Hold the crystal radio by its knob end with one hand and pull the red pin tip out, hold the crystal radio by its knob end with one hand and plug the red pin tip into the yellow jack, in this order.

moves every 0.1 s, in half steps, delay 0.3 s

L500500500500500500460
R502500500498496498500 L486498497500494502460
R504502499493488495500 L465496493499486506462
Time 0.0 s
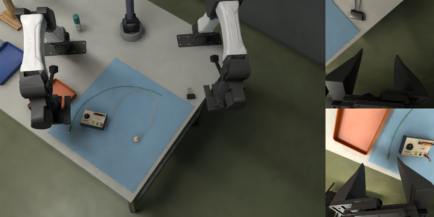C564 R424769380501600502599499511075 L570771396499600501599501511075

R508504500488478490500 L432494485498474512500
R512506500482466486500 L397490476497464518500
R516500499475458481500 L367488469496456524500
R522496492470452478500 L354486464497450528500
R525496488466450475500 L352488464502444531500
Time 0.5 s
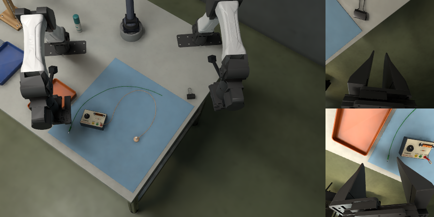C564 R424771381503600502599497516075 L564771396496600501598503518026

R527498487466448475500 L353492462506442534500
R529500487466448475500 L351496460510440534500
R529500485466446475500 L349498459512440533500
R529500485466446475500 L345498458516442534500
R529500485466446475500 L345498458518442534500
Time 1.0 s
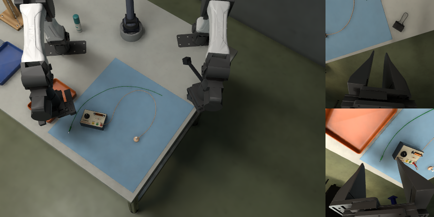C564 R426772382515598491591490541075 L540768391482598498589517542026

R527500487466446473500 L347500459522444533500
R529500489464446473500 L349504461526444533500
R527500489464446473500 L350506464529446532500
R524502490464446475500 L353506468531448530500
R525504488464446475500 L353508470535450529500
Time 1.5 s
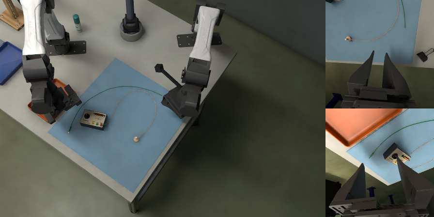C564 R430774382531594483574487566075 L515768386467594500570525567026

R527508489464446475500 L353508470537452529500
R526512491466446475500 L353512468540454528500
R526514491466448473500 L353516470542454526500
R526514491466450475500 L360518474545458523500
R524514490468454476500 L374518478543462520500
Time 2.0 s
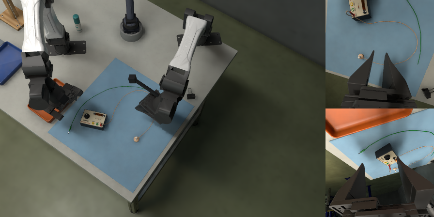C564 R433777383547586481551490585075 L491771382453588506547519586026

R522510490470460478500 L397516483539468518500
R518504489475468483500 L423514489532474512500
R514502488480476486500 L449510492525482509500
hold
hold
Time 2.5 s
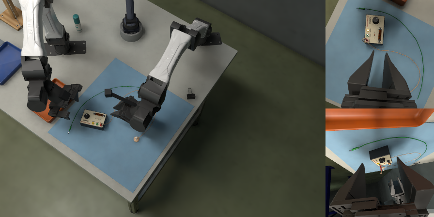C564 R436781383561578483529497596075 L470774379443581514529504596026

hold
R504508499
R512528502501498496500
R520552502505500495500
R532566502
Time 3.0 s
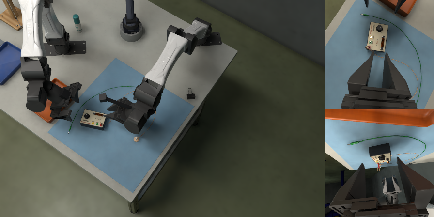C564 R437780382564575483523502597075 L467773378440579514525501597026

R541570500
R544558494
R539542487496502497500
R530528483
R521522486496504501500
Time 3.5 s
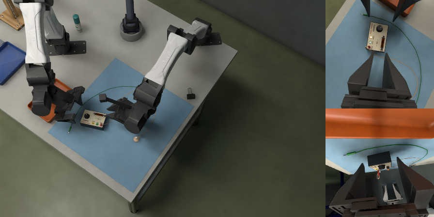C564 R441790383565575486522499598075 L467773378440579514524501597026

R512518490
hold
hold
hold
R505512497502502502500
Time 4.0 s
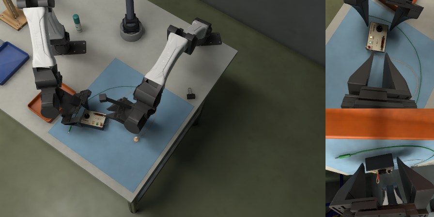C564 R445791380566574483523502597075 L467773378440579514524501597026

R507508493
R509506494
R507506493500500502500
hold
hold
R502504490498502502473
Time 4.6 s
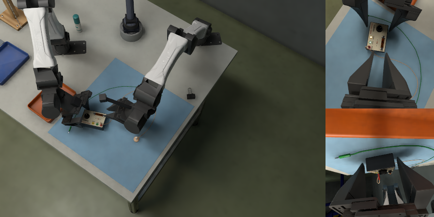C564 R446792380565574483523502597075 L467773378440579514524501597026

hold
R501504492
hold
R501502494
R501496506500502502500
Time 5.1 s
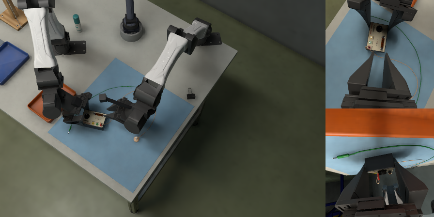C564 R446792380566574483523502597060 L467773378440579514524501597026

R503490517
R508486524498502502500
R513484529496500501500
R518484532
R521488528
R520492522
R517496517
R515498509
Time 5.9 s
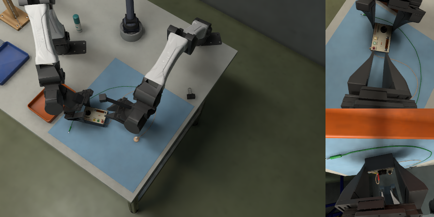C564 R448791385565574484523501597060 L467773378440579514524501597026

R509500504494504501500
R501508506499504504500
R490518512507504507500
R484524517510504510500
R479528523514504513500
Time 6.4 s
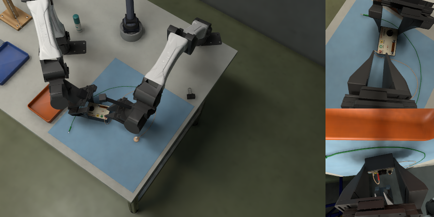C564 R450791388565574483523502597060 L467773378440579514524501597026

R479530525
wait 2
R476532530515506515500 L503504507501500504488
R471536535519506518500 L513504508499502508500
R466540538521506520500 L516520511
R464542542522508523500 L514528511500502508500
R463544544 L501538504501500506500
L489550502505500505500
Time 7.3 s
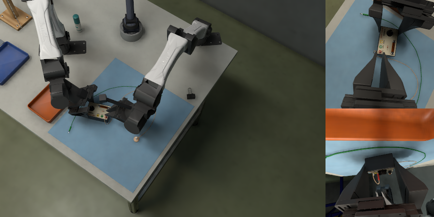C564 R450792388565574483523502597060 L468777379441579516524498597014

L483542503
L483536505505500505500
L489538506507498503500
hold
hold
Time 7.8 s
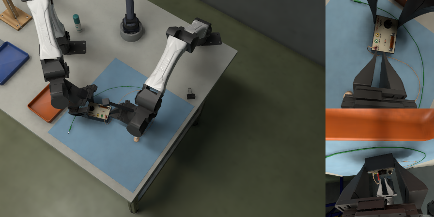C564 R450792388564575483524501597060 L469784381441579518525496597014

hold
L493512503
L494506499506500503500
L495502493
L494500491
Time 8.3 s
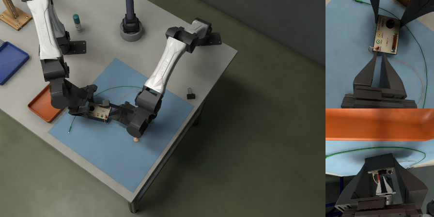C564 R450792388564575483524501597060 L468786381440578518524496597014

L494498491503500505500
hold
hold
hold
L484510501504500503500
L472512499501500504500
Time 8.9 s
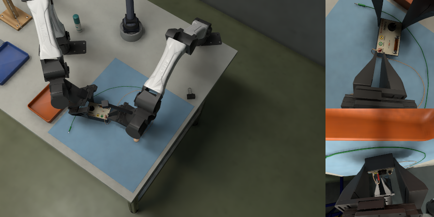C564 R450792388564575483524501597060 L467784379439577517524497597014

L468514496
L466518496500500502500
L472518497500500500500
hold
L486512497
hold
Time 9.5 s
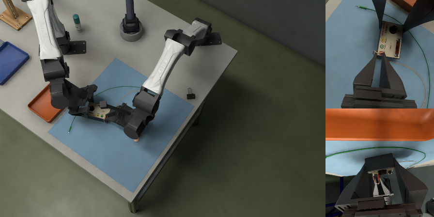C564 R450792388564575483524501597060 L464785379439577517524498597014

L493512497500498500486
hold
hold
R465542544
hold
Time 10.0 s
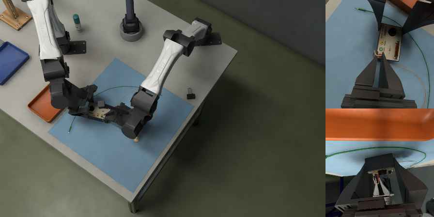C564 R450792388564575483524501597060 L464785380439577518524497597004

hold
R452554560531508530500 L487470493494500509500
R439566574538510538500 L482428497490502519500
R431572583541512542500 L476396498486504530500
R426574588544512545500 L470368496484506540500
R424574589 L467348494483508546500
R426574588544512545500 L465332493482508550500
L465328493482508552500
R429572586543512543500 L467334494481508549500
R437566576538510538500 L473370491483506535500
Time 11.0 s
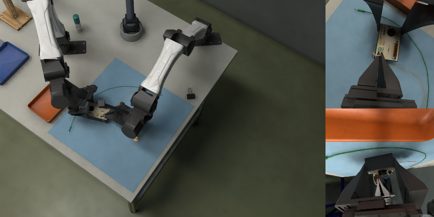C564 R449792389563576484525500597060 L464783379437576518525498597003

R445560565533510533500 L485438491488502512500
R450554558529508528500 L498498498495500495500
R455550553528508526500 L504530503502498488500
R457550553526508525500 L505534505
hold
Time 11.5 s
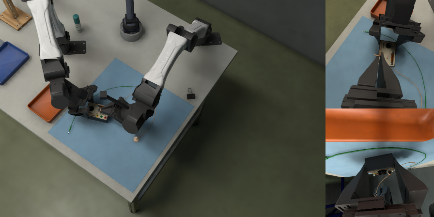C564 R449792389563576483525501597060 L461769378427567515526507596003

L503528507504500491500
L501524506
hold
hold
hold
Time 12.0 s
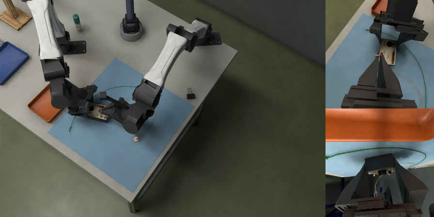C564 R449792389563576483525501597060 L461770378429569514526507596003

R466544542523506521500 L486526510506500489500
R473536534517506516500 L475536514507498483500
R478530530516504513500 L466546520510498478500
R480528529514504513500 L463556524511498474500
R480528529 L469564525513498474500
L482566519511496476500
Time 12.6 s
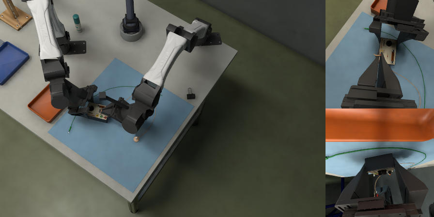C564 R449792388563576483525501597060 L460771378431571514526506597003

L492550509505494483500
L498528498500494490500
L501516494
hold
L499506496
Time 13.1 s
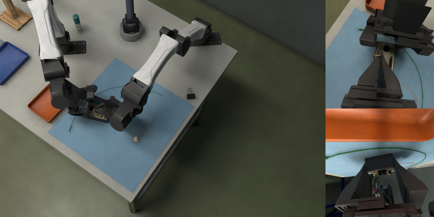C564 R450792388563575483525501597060 L455777382438576517526500597003

hold
hold
L506528503503498493500
L511548506508498487500
L513556507
L511556506510500488500
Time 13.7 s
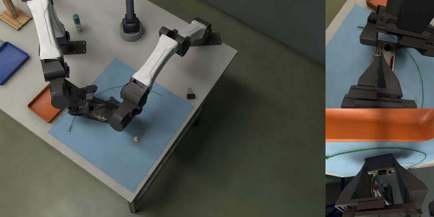C564 R450792388563575483525501597060 L455778381439577516525500597003

L511556508510500488500
L509552508
hold
hold
L503520494499500496500
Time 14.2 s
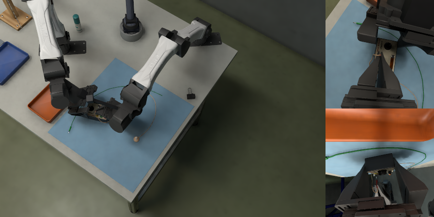C564 R450792388563575483525501597060 L456783382441578518525496597003

L500512488494498497500
hold
L498512487
hold
L500512490494500497500
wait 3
L499518496500500498500
L500526500503500496500
L504536503505500495500
L507546503506500491500
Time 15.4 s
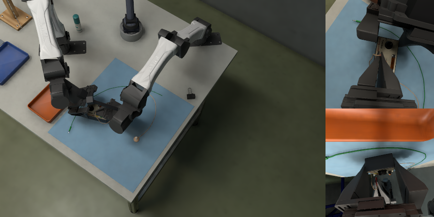C564 R450792388563575483525501597060 L456783381441579517525497597003

L513558505507498487500
L517568507507498483500
L517570507
L517570507510498481500
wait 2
L529590508511496476500
L543614508514496468500
L555636512516494458500
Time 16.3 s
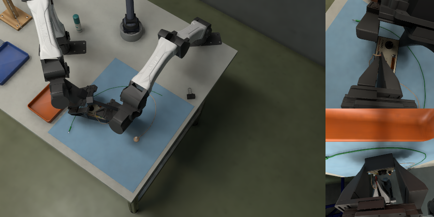C564 R450792388563575483525501597060 L456784381441579518525497597003

L564658518519494451500
L571668524520496447500
L573668524521496445500
L556636517518496459500
L533596508513498474500
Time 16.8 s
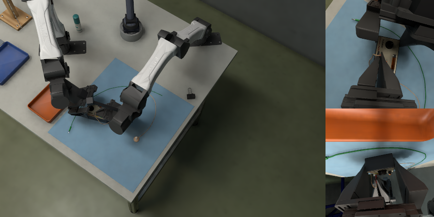C564 R450792388563575483525501597060 L456785381442580518524496597003

L514550503508498489500
L496504499501500504500
L486466497497502514500
L480438496492504521500
L481434494492504521500
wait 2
L483438495
L485444495
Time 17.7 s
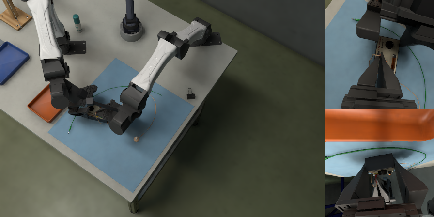C564 R450792388563575483525501597060 L456784381441579518525496597003

L491470496494502509500
L500502498498500500500
L508532501502500490500
L518562503505498483500
L527588507509498475500
L541616512513496466500
L559654519516496450500
L580690529520496437500
L599716537522496425500
L612732542524496417500
L616734542524496415500
L614730542
L592700532520496428500
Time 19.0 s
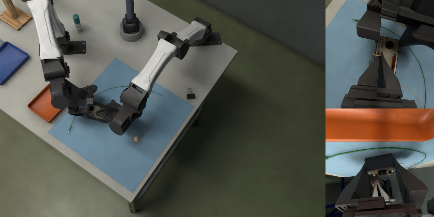C564 R450792388563576483525501597060 L457786381442579519524495597003

L567662523516496446500
L544622514513496462500
L523582506510498479500
L506538503503498493500
L494494501499500504500
L484456499495502513500
L479426494492502521500
L477422494490502521500
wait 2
L485446495487502514500
L493464497486504510500
L496476497484504507500
L500488500485504505500
L506512503488502498500
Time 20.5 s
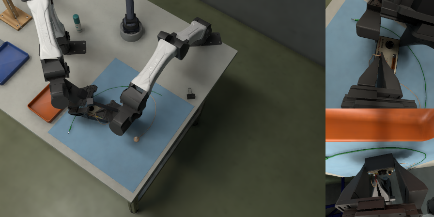C564 R450792388563576483525501597060 L455784382441578519525496597003

L513540507496502491500
L519568508501500482500
L528598511507500475500
L547630521514498460500
L565664531518496446500
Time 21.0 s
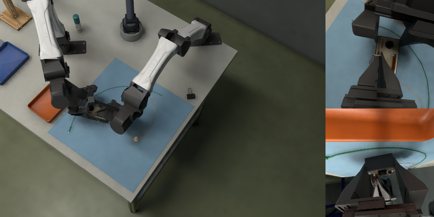C564 R450792388563576483525501597060 L456784382439578516526500597003

L584688540523496433500
L601706548524496425500
L604714550525496421500
L603710548525496423500
L582680540520496437500
L559642532517496454500
L537602521514498470500
L518562514509498485500
L507524507505500495500
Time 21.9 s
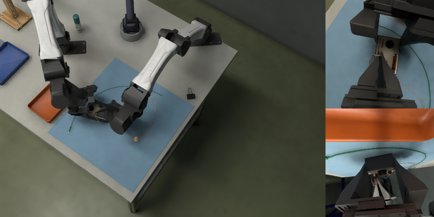C564 R450792388563576483525501597060 L456786382441579516526499597003

L496486501499502504500
L488452498493502513500
L483424495490504519500
L481418494488504520500
hold
hold
R489514514507502507500 L492460499494502509500
R497502504502500502516 L500492502500500502513
R500500500500500500500 L502500502500500500500
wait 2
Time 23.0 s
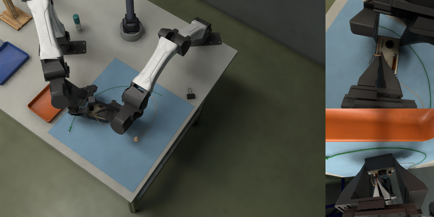C564 R450792388563576483525501597073 L456784382438577516526501596016

R500496500 L502492502
R496482501 L510468500
R491462504 L522442500
R478436506 L537416499
R466410506 L549392497
R455398504 L560368493
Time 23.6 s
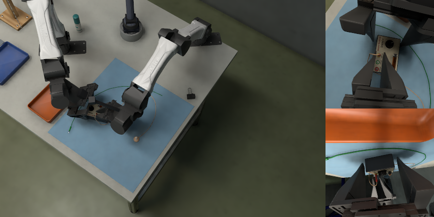C564 R449792389563576484525500597075 L457785382439578517526499597016

R449402513 L564358496
R450422525 L558370503
R455442532 L548392513
R470460531506494499500 L533422518
hold
